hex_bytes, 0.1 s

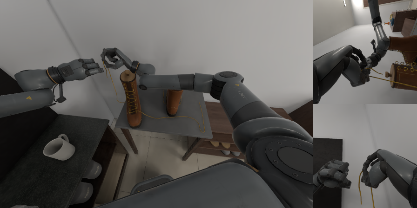R -253 243 474, -96 13 -25, -26 -80 54, 0, tips 18 40 108, 24 50 109, 6 45 65, -13 42 58. L -261 265 428, 46 37 80, -82 53 23, 4, tips 17 -31 108, 25 -61 109, 6 -44 75, -13 -40 67. Base. Camera 630, 0 76 65, 100 0 0

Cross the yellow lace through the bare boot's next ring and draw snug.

7FD8118008377FE7D8FFF800800800800800800800800800800800800800800800800800800F4C800800800800800800800800800800800800800800800
